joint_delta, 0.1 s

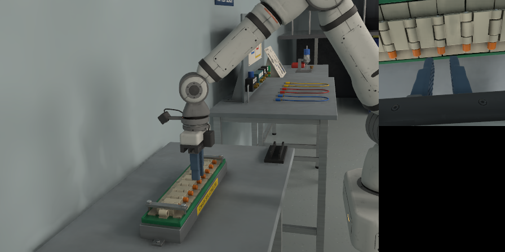R joints -18 25 106 0 49 20, 544 158 95, 0 0 -100, -4 -100 0, 21. Torso joints 476. Camera 273 1074 476, 29 -92 -26, -96 -28 -6

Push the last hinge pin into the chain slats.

R492441502500557508540
